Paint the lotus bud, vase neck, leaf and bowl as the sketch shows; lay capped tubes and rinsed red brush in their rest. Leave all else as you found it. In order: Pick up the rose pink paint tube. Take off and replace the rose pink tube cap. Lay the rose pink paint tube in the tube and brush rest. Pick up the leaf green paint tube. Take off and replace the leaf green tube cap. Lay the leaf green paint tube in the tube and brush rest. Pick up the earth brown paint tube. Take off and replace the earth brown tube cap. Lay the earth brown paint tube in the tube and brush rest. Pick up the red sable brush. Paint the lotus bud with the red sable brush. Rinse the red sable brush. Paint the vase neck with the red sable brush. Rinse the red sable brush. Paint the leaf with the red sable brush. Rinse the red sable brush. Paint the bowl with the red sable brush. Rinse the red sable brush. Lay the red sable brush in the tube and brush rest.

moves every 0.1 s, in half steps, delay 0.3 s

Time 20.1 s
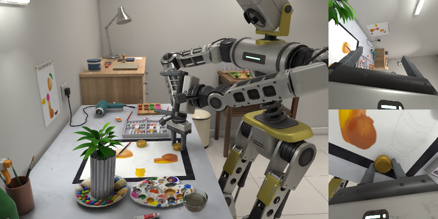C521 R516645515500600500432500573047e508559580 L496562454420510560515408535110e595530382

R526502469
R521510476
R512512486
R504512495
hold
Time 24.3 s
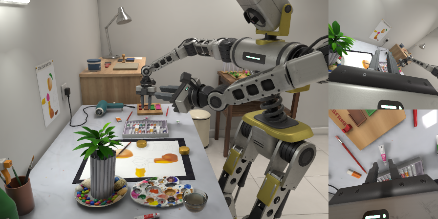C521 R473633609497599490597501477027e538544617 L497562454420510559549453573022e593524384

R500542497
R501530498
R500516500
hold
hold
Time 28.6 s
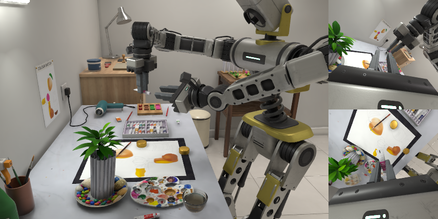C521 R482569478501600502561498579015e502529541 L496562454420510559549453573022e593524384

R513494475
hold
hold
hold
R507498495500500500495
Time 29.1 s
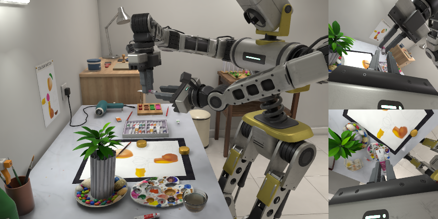C521 R487564461507600495560500580015e505528530 L496562454420510559549453573022e593524384

R513494488
R517494486
R515498489500500500504
R511500493
hold
R500500500
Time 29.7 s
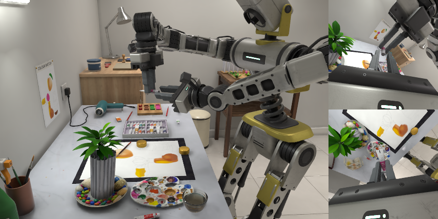C521 R490564459507600495560500580014e505527528 L496562454420510559549453573022e593524384

L500500500500500500495
hold
L500500500500500500495
hold
L500500500500500500497
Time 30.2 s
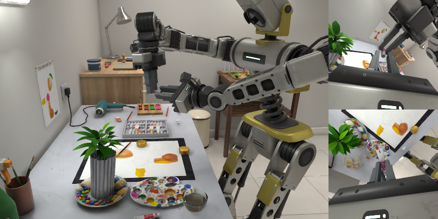C521 R491564458507600495560500580013e505527528 L496562454420510559549453573017e593524384

hold
L500500500507500495497
R500500500495500503500 L500500500537496471497
R498500499489500507500 L500500500569492449497
R498498499488500508500 L500500500584490437500e506528492
R498500499488502508500 L500500500587490434500
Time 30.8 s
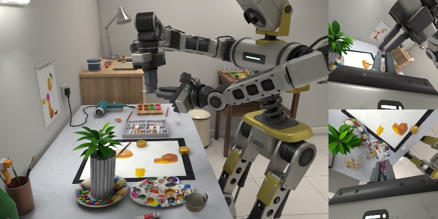C521 R491564458506600495560501580013e505528529 L496562454420510560546446571011e593526383

R500500500488502508500 L502500501587490434500
R500500500488502508500 L502500501588490436500
R498498499488502511500 L500500500588490436500
R498500499488502511500 L500500500585490436500
R500500500488500508500 L502500501585490436500
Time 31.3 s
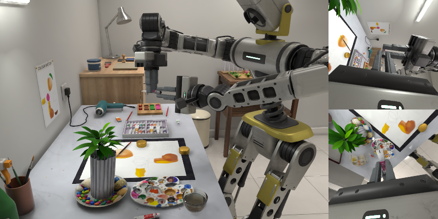C521 R491564458499599483560514579013e503529537 L496562454420510560492400506011e596535381

R500500500488500508500 L502500501587490434500
R498500499488502508500 L500500500587488434500
R498500499489502507500 L500500500581490440500
R499500502493500505500 L500500500548494465500
R500500500 L500500500515498489500
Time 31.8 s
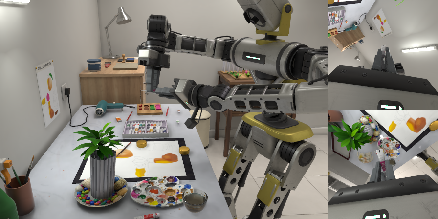C521 R490564458489595472559529575013e501531544 L496562454420510560444451434011e598544380

hold
L500500500500500500500
hold
R500500500499500502508 L500500500505500497500
R500500500496500505500 L500500500536496473500
R500500500491502508500 L500500500569492449500
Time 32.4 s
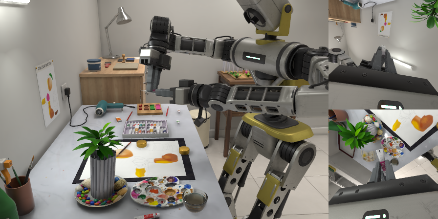C521 R490564458487594468558534574013e501531545 L496562454420510559440486421011e598546380

R500500500488502508500 L500500500584490437500
R500500500488500508500 L500502500585490436500
R498500499488500508500 L500500500585490436500
R498500499488502508500 L501500498585490436500
R500500500488502508500 L500500500585490436500
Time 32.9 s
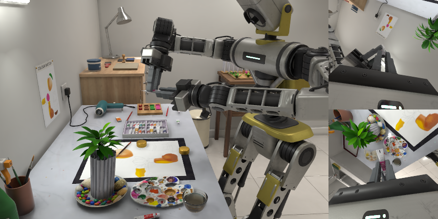C521 R490563458481590461557542570014e501533550 L496562454420510560452550428011e599548380

R499500502488502508500 L500500500587490434500
R499498502488502508500 L500500500587488434500
R500498500489500509500 L500500500585488436500
R500500500489500509500 L500502500585490436500
R498500499488502508500 L501502498585490436500
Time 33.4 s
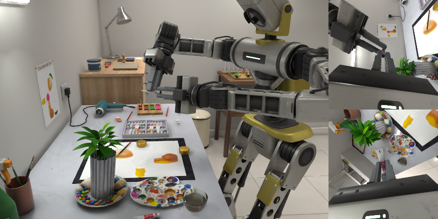C521 R490563458473583451554555564014e501535555 L496562454420510560508600494011e599549380

R498498499487502510500 L500500500585490436500
R500498500488502511508 L500500500585490436500
R500500500488502508500 L502502501585490436500
R500500500488500508500 L500502500585488436500
R497498500488500508500 L500500500585490436500
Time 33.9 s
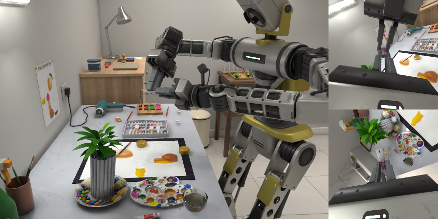C521 R490563458465574443549567556014e501538560 L496562454420510560556551566011e599551380

R500498500488502508500e503504515 L502500501585490436500
R498498499489502509500 L500500500587490434500
R498498499488502511500 L500500500587490434500
R497500500487502510500 L500502500585490436500e502520504
R499500502488502508500 L502502501585490436500e506532505
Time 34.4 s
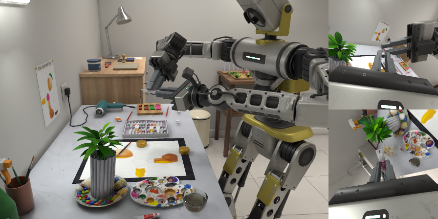C521 R490563458459564435544576548015e501540564 L496562454420510560548452573011e600553381

R500498500488502508500 L502502501585488436500e504536508
R500500500488502508500 L502502501585488436500
R498498499488502508500 L500500500585490436500
R498498499488502508500 L500500500587490437500
R498498499487500510500 L500502500585490436500
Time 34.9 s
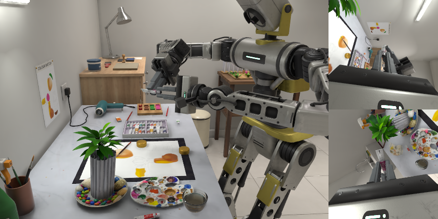C521 R490563458453552429537585537015e502545567 L496562454420510559493401508011e601561382

R500500500488500511500 L500502500587490434500
R500498500489502509500 L500502500587488434500
R500498500488502508500 L500502500580490439500
R499500502 L500500500549494463500
R493500505
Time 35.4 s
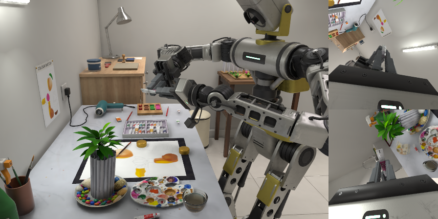C521 R490563458448539424530592527015e503551569 L496562454420510560445448435011e602571386

R479502516
R465504526 L500500500500500500500
R476504519
R492502506
hold
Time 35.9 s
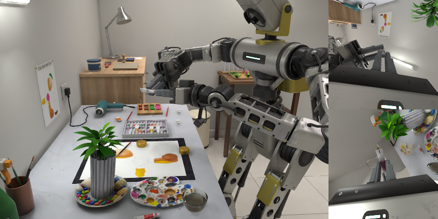C521 R486563460446534423527593523015e505552574 L497562454420510560440483422011e602574387

hold
R494510510504498501500
R490524518513492503500
R503554521530480507500
R523582516547466513500e501468508
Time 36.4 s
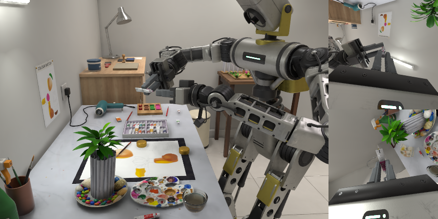C521 R484564462447535423527593523015e505552576 L497562454420510560440484422011e602574387

R536600504553452521500e494466495
R538606492552442525500
R535606480546436529500
R531600469540432533500
R528596458533428538500
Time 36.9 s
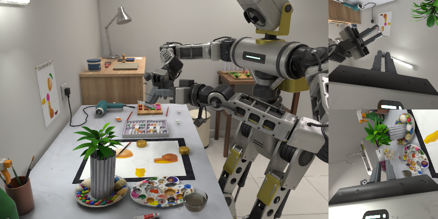C521 R489584465464557426502580560015e504545577 L497563454420510560440483422011e602574387

R521592447526428540500e483480408
R512586439519432542500
R506578437514438543500
R500560450509454533500
R497542469503474521500
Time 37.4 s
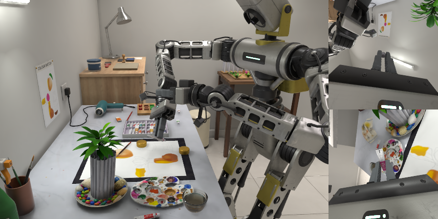C521 R496611454488572432436547561015e500541554 L496562454420510560440483422011e602574387

R499522486501488508500
R501508496500496503500
hold
hold
R499518502
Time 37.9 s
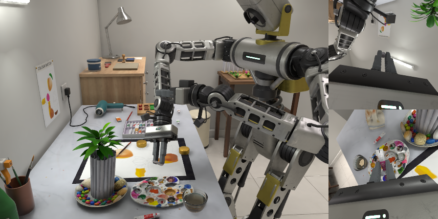C521 R496623444493574433413528540015e501542540 L496562454420510560440483422011e602574387

R497540500
R497554500500502500500
R497554500
R498544499
R500530500
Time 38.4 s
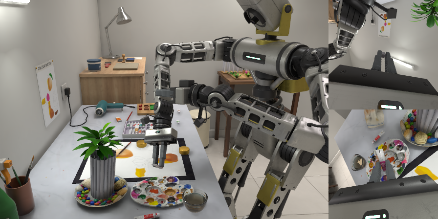C521 R495629444492574433413528540015e502548540 L496562454420510560440483422011e602574387

R500516500
hold
hold
hold
R499498502500500500504 L500500500500500500496
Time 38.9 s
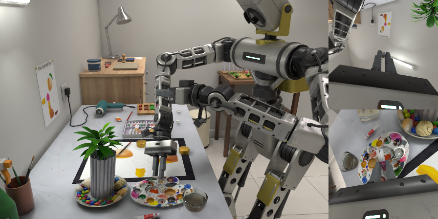C521 R495638444492574433413527541015e503554538 L496562454420510560440483422011e602574387

L500500500500500500504
R500500500
hold
R500500500500500500504
hold
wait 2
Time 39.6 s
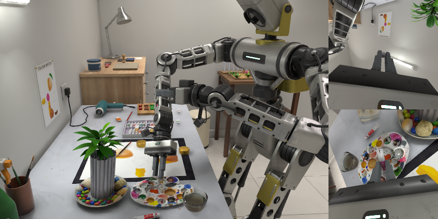C521 R495638444492574433413527541013e503554539 L496562454420510560440483422011e602574387

R500500500500500500508
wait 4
R500478500498500499508
R499456504500504497500
R490438518500518487500
R482428534498534477500
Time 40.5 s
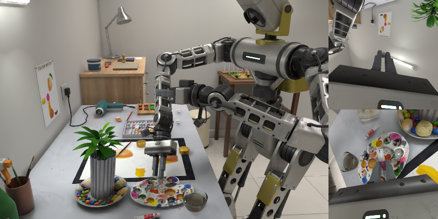C521 R495638444492574433413528541014e502553539 L496562454420510560440483422011e602574387

R472414552496552468500e492468577
R467402564492566460500e498468592
R464394564486572457500e505476593
R465392560482574459500e510480584
R468386551477574462500e514482574
